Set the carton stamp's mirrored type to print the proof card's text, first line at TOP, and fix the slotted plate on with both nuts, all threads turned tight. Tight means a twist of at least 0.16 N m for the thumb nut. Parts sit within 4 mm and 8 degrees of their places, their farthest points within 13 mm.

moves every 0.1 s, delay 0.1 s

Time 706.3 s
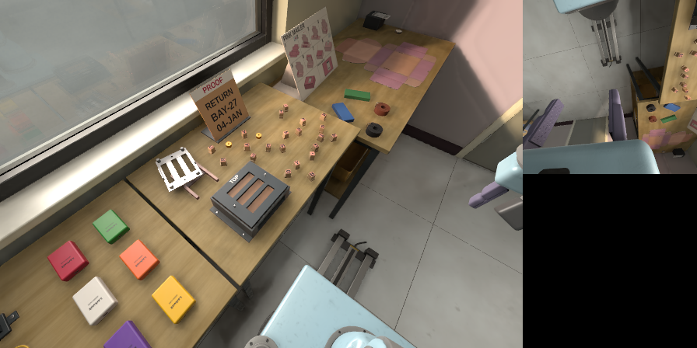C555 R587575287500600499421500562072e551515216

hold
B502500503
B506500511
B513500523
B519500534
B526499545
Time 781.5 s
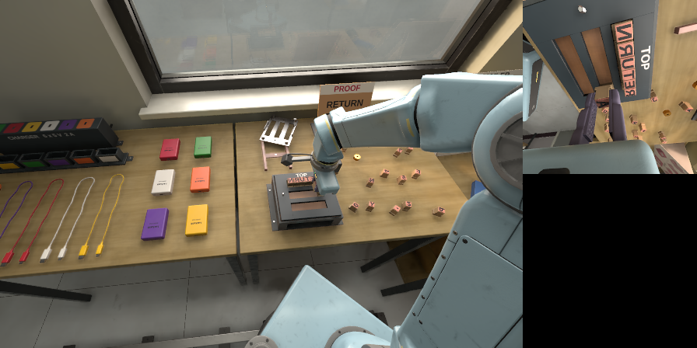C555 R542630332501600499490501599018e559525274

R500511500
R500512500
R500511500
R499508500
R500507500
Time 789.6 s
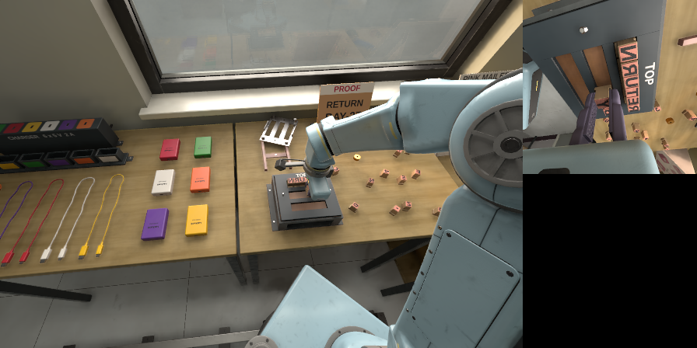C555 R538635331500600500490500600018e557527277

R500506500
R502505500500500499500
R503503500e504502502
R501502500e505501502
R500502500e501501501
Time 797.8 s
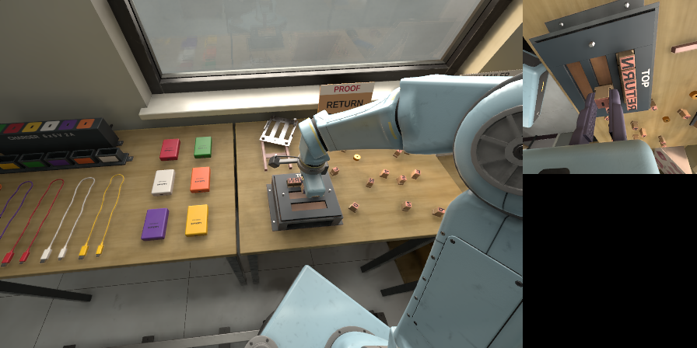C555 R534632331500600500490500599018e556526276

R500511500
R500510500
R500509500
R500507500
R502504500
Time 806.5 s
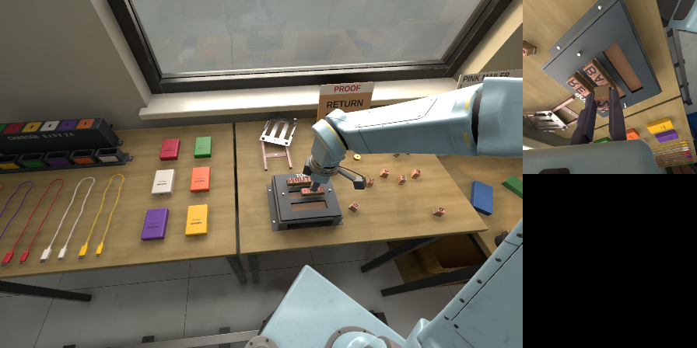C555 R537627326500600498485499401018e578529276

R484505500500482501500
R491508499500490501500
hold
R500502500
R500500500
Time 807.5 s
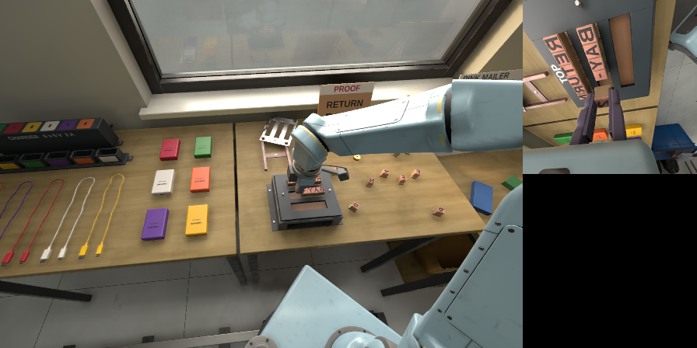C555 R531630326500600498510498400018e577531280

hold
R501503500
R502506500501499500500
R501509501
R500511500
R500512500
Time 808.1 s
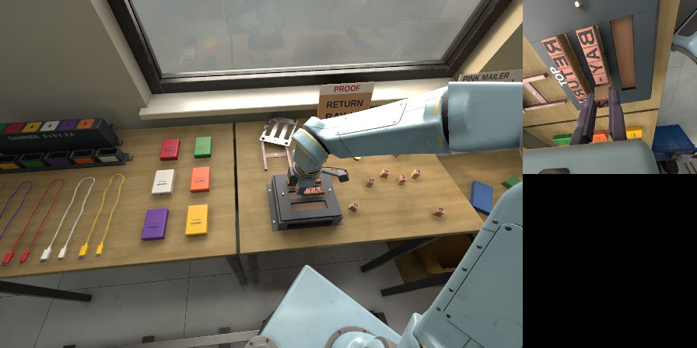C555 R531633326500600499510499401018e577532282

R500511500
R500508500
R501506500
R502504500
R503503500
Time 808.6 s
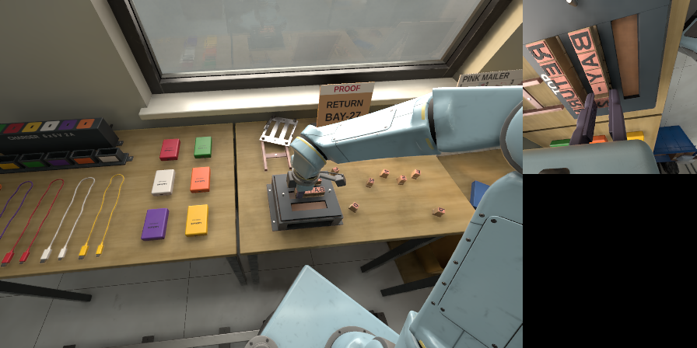C555 R531637326500600499510499401018e577534285

R502503500
R501503500
R500502500
hold
hold
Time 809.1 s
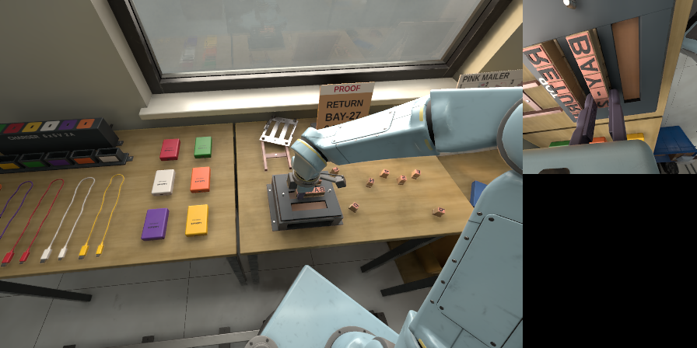C555 R532638326500600499511499401018e577534285

R500500500500501500510
R500500500500501500507
hold
hold
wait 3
R501498499
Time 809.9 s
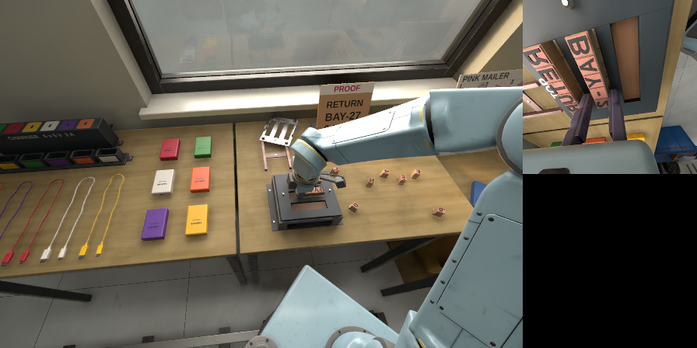C555 R532638326500600499510499400025e577534285

R501492499
R501486500
R506483503500501500500
R514483507500503500500
R527489514500507500500
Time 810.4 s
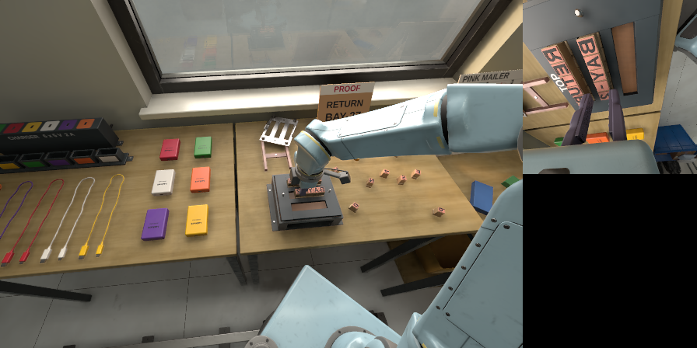C555 R534632327500600499508499400025e578532282

R538496521500510500500
R548500526500512500500
R553500529500513500500
R556501530500514499500
R555501529500514499500e523513505
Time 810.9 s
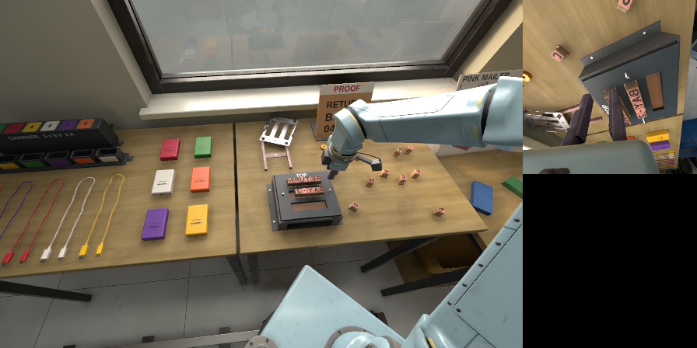C555 R557630340500600499487499401025e587534280

R554500529500514500500e524515507
R555500529501514500500e521516508
R555500529501514499500
R554501529500514499500
R554501530500514500500
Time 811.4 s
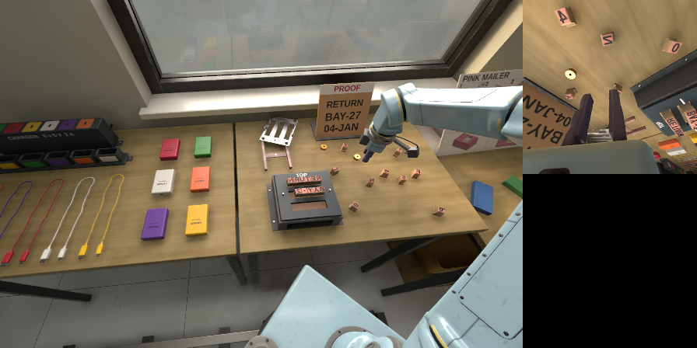C555 R587630356500600500461500408025e599541284

R555501530500514500500
R556500529500514499500
R553501529501514499500
R549506527501513499500
R543512524500511500500
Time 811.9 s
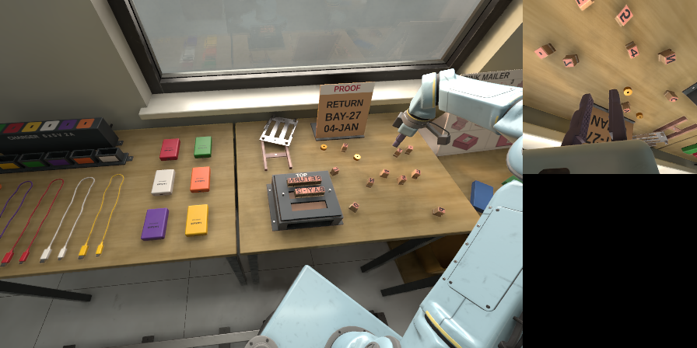C555 R619631373500600500437500423025e608559295

R532523518500508500500
R518531510501505499500
R507527504
R502518502
R500508500500500500500
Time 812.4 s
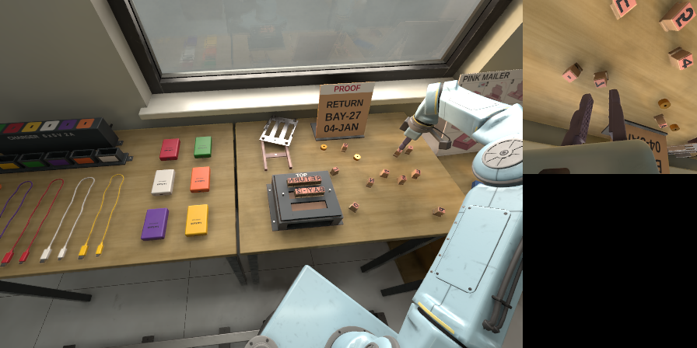C555 R628643378500600500430500428025e611570301

R500502500
hold
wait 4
R501506501e504505500
R502512501500501500500
R502516501
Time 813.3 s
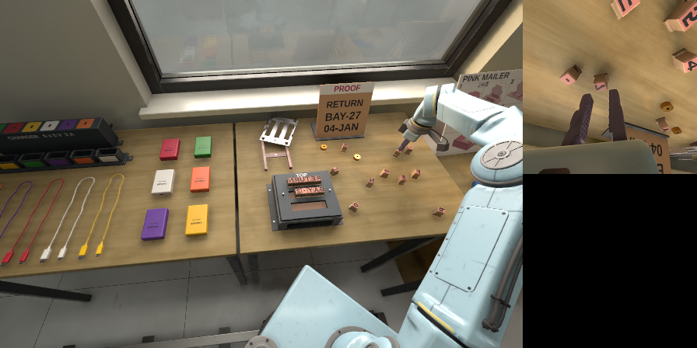C555 R629645379500600500430500429025e612572302

R500515500
R499513500
R500510500500500500491
R501506501
R502503501
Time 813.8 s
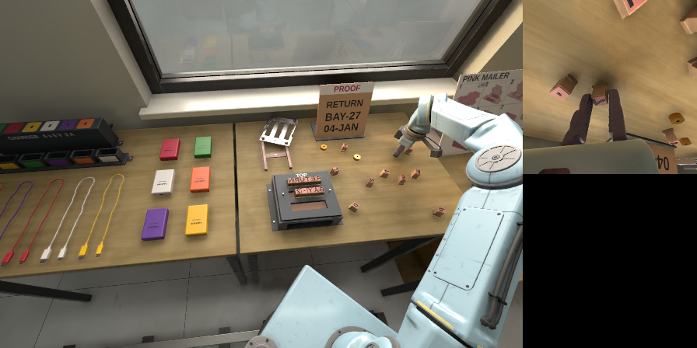C555 R629652379500600500429500429020e614577303

R501501501500500500494
hold
hold
R500494500
R500486500
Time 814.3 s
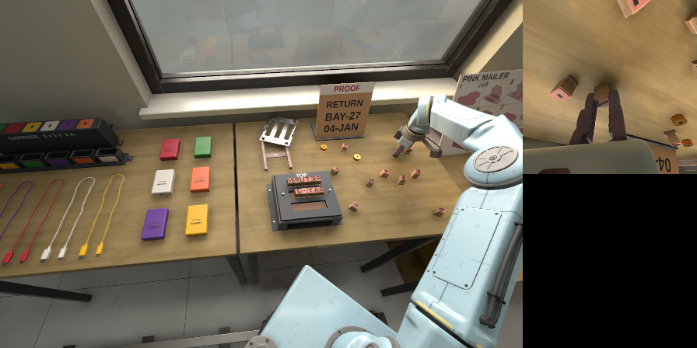C555 R629653379500600500429500429018e614577304

R497471499500499500500
R492460496500498500500
R481454490500495500500
R469456483500492500500
R457469478500490500500
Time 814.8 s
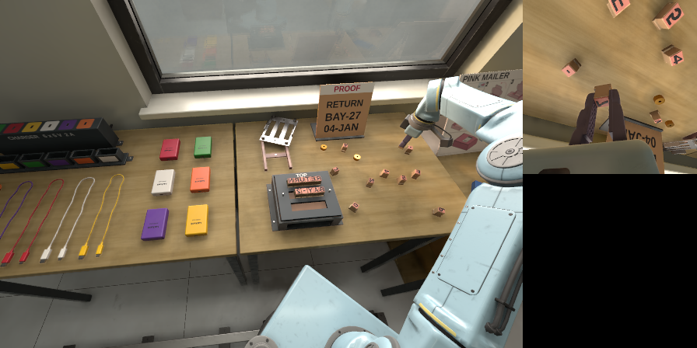C555 R624634376500600500433501425018e609561297

R449483474499488500500e488464476
R444493472499486501500
R445498472500486501500
R443500471500486500500
R443500471499487500500
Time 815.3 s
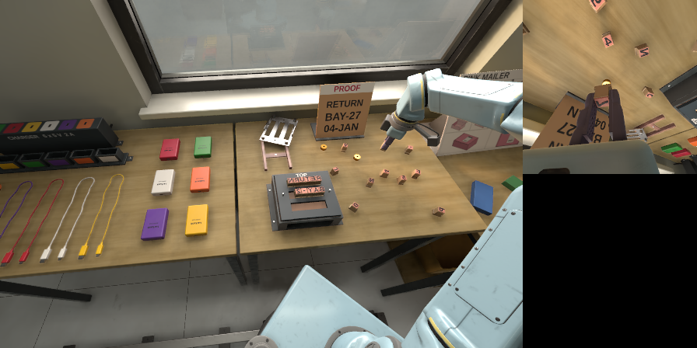C555 R598627363500600500451500413018e603547287

R444499472499487501500
R444499471500486501500
R444500471500486500500
R443500471499486500500e481488494
R443500472499486500500
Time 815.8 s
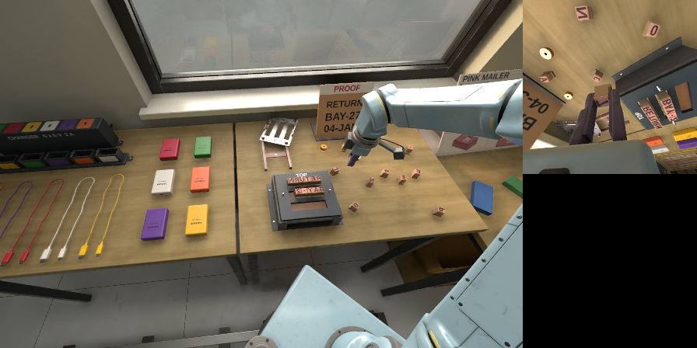C555 R568627347501600500475500403018e591536281

R444500471500486501500
R444500472500487501500
R447500473499487500500
R455499477499489500500
R463500481500491500500
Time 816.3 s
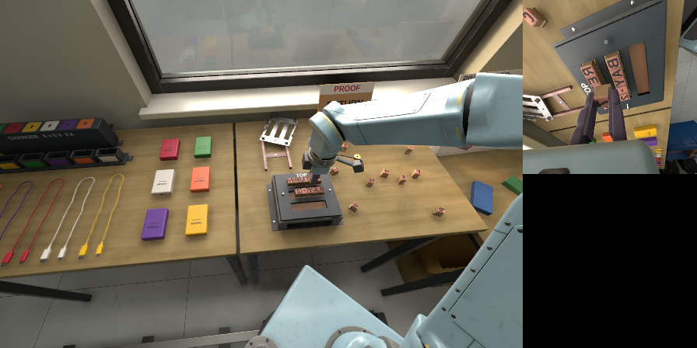C555 R538627331501600499501499400018e579531279

R477504488500495501500
R489508495500498501500
R497506499500499500500
hold
hold
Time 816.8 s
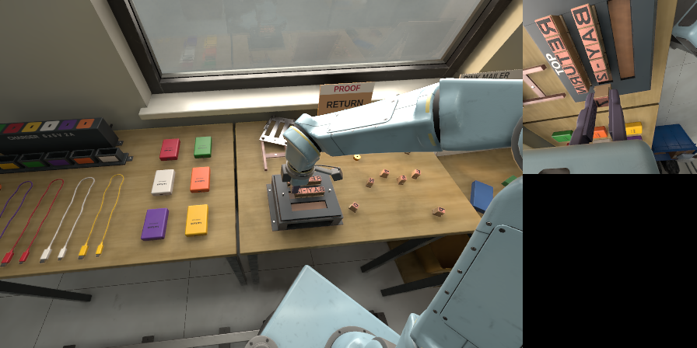C555 R527629326501600499510499401018e574531281

hold
R500500500
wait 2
R499503500
R498507499
R498509499
R500510499
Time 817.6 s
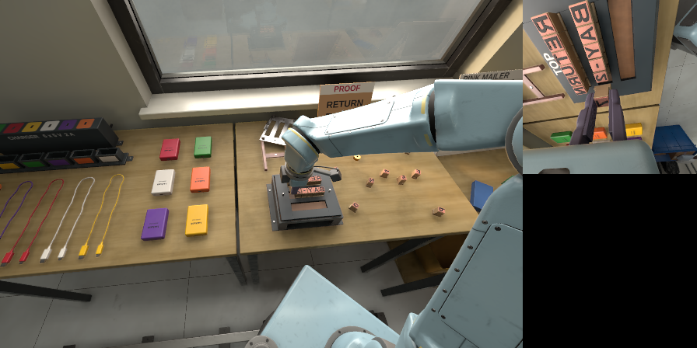C555 R526631325501600499510499401018e574532282

R501511500
R500511500
R501507500
R502502501
R504500501
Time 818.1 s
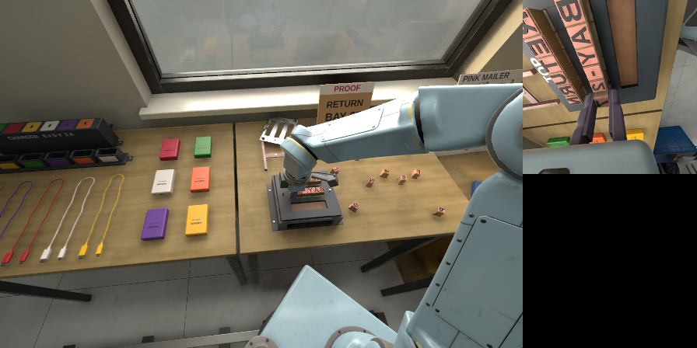C555 R526636325501600499510499401018e573533285

R503500500
hold
R499500500
R499502500
R499504500
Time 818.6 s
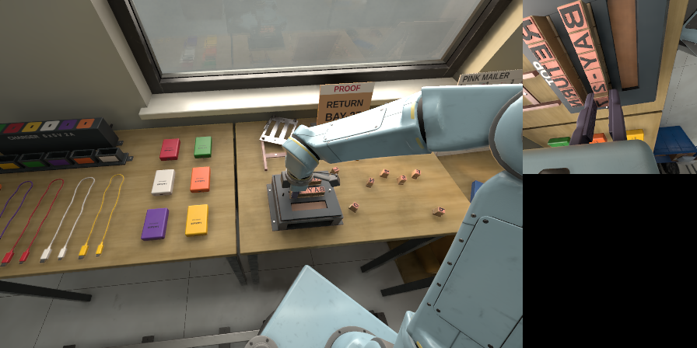C555 R527636326501600499510499401018e574533285

R500506500
R500505500
R500503500
hold
hold
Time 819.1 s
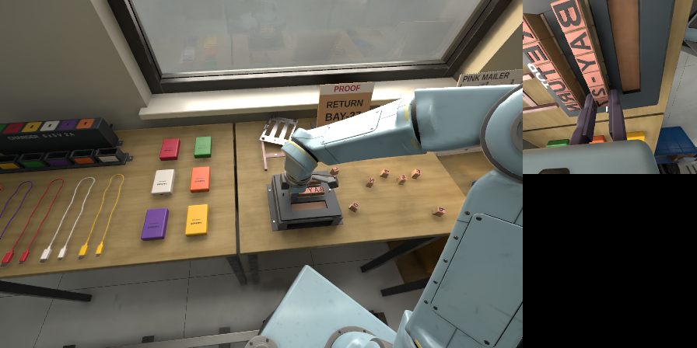C555 R527638326501600500510500401018e573534286

hold
hold
R500501500500501500510
R500501500500501500507
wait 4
R500499499
R500497498
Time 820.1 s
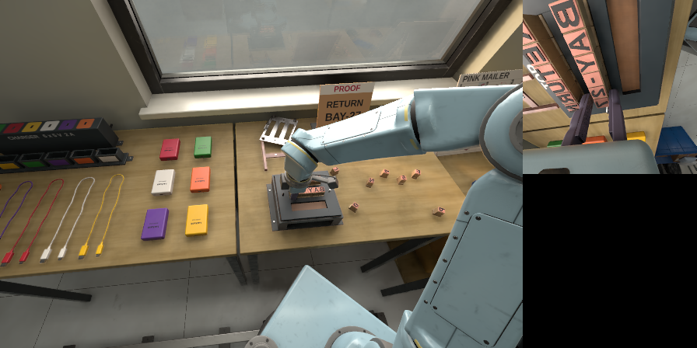C555 R527639326501600500509500400025e573534286

R500492499
R501487500e505496494
R504483500500505500500e506494489
R508482500500511500500e503491485
R514488500500521500500
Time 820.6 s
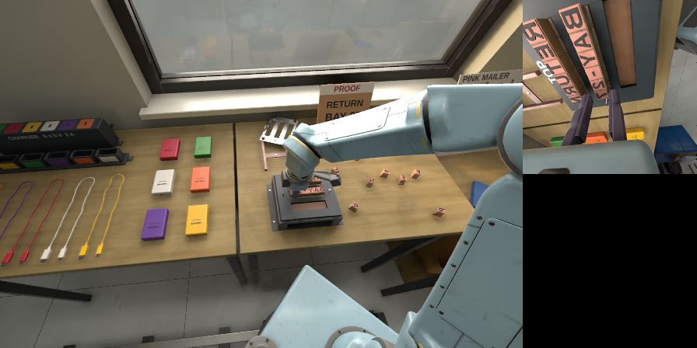C555 R528632325501600500504500400025e575531281

R520496501500530500500
R525500501500535500500
R526500501500537500500
R526500501500537500500
R525500501500536500500
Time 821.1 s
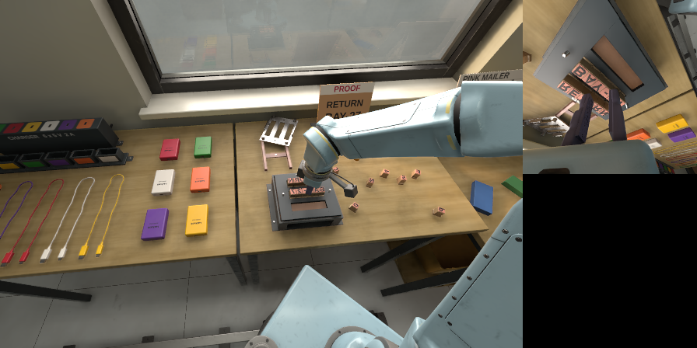C555 R538630325501600500453500412025e575527275

R525500501500537500500
R525500500500537500500
R525500500500536500500
R526500500500537500500
R526500501500538500500
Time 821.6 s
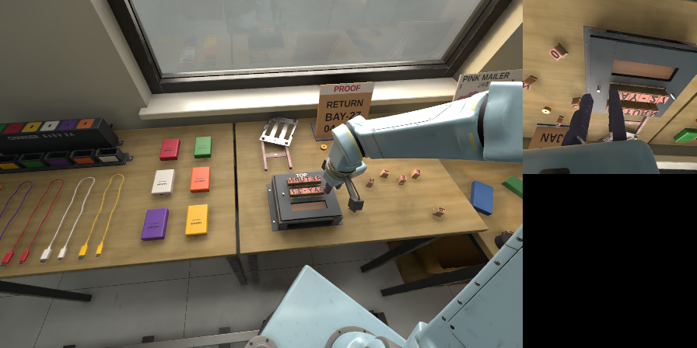C555 R552630326500600500407500462025e575525270

R525500501500537500500
R525500501500536500500
R525501500500536500500
R525506501500536500500
R523512500500533500500
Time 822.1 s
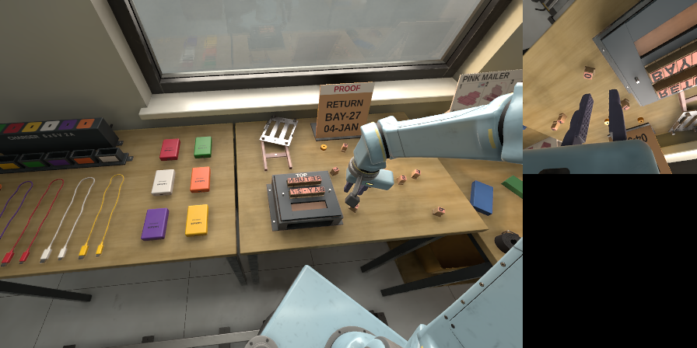C555 R567631326500600500408500538025e575524268

R517523501500524500500e508509514
R510530500500515499500e509512520
R505527500500508499500e506511519
R501518500500502500500e502507513
R500508499
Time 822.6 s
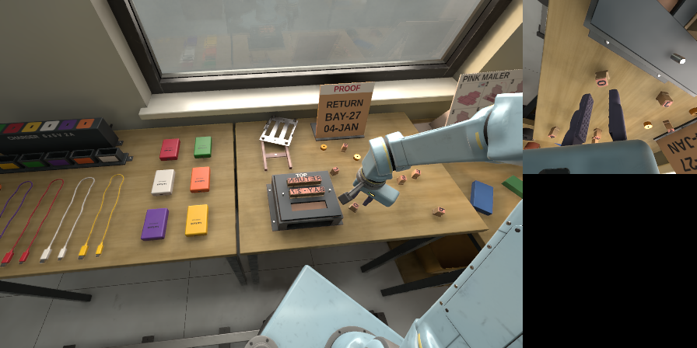C555 R574642326500600500425500566025e578528275

hold
hold
hold
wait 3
R500506500
R500512499500501500500
